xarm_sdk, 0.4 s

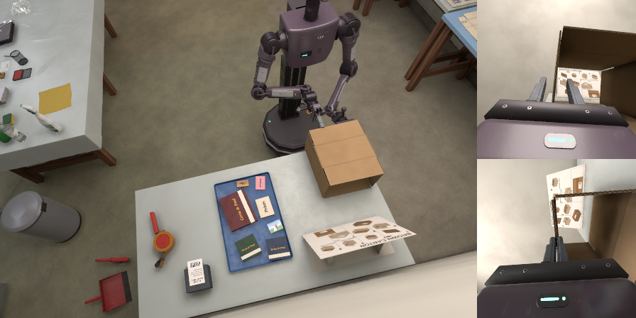R 541 -61 206, 100 -1 0, 0 0 -100, 3. L 565 140 97, 86 -1 50, -2 -100 0, 40. Base. Camera 1275 -565 1492, -46 1 -89, 21 97 -10
right.set_servo_cartesian([540.6, -60.8, 206.0, -90.1, 0.0, -90.6])
right.set_gripper_position(20)
left.set_servo_cartesian([565.0, 140.4, 96.8, 0.0, -59.8, 179.0])
left.set_gripper_position(312)
base.move(0.0, 0.0, 0.0)

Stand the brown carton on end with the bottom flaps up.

right.set_servo_cartesian([540.2, -60.7, 206.1, -90.1, 0.0, -90.6])
right.set_gripper_position(0)
left.set_servo_cartesian([567.2, 139.9, 96.8, 0.4, -60.0, 178.6])
left.set_gripper_position(17)
